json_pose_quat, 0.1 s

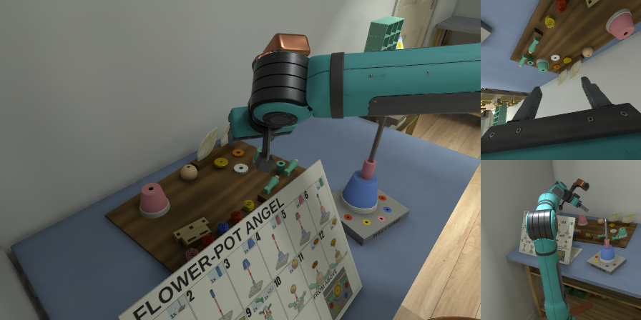R 691 213 251, 58 -33 -74, 50 87 0, 73. Base. Camera 309 607 586, 59 -56 -58, -68 -73 1
{"arm": {"position": [0.691, 0.213, 0.251], "rotation": [0.345, 0.241, 0.902, -0.093], "gripper": 0.073}, "base": [0.000, 0.000, 0.000]}

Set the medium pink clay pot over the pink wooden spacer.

{"arm": {"position": [0.739, 0.257, 0.243], "rotation": [0.347, 0.241, 0.902, -0.091]}}
